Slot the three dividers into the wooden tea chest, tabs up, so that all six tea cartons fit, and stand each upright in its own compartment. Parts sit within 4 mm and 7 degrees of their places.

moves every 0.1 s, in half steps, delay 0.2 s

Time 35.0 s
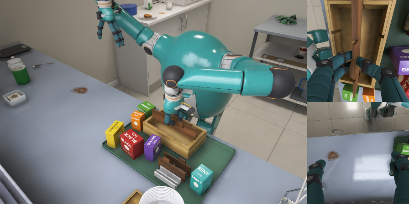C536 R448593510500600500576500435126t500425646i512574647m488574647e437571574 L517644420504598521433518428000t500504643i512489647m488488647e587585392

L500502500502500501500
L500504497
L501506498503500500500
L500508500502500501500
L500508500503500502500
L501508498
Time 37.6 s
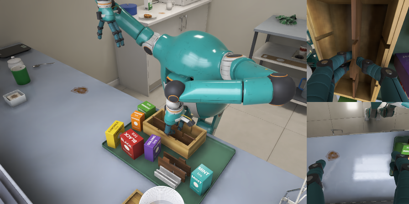C536 R448594510500600500576500435126t500425646i512574647m488574647e437571574 L517656420502597524432519429000t500503643i512489647m488488647e589590391

L503500502496500499500t500493496i500507497m500507497
L502500504489500502500t500501500i500499500m500499500
L504498505486500502500t500502500i500498500m500498500
L503498507482500502500t500503500i500497500m500497500
L503494507479498502500t500503500i500496500m500496500
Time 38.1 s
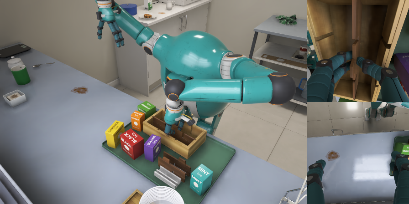C536 R448594510500600500576500435126t500425646i512574647m488574647e437571574 L517655420502598520432516428000t500505643i512488647m488488647e589589391

L501482506479498502500t500511501i500494500m500494500
L500468503482500502500t500513501
L500458503t500512501
L500452497497500500500t500505501
L492444473
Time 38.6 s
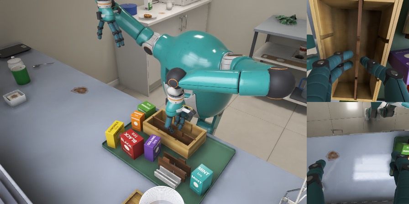C536 R448594510500600500576500435126t500425646i512574647m488574647e437571574 L518652421499600502433501426017t500516644i512482647m488482647e587584393

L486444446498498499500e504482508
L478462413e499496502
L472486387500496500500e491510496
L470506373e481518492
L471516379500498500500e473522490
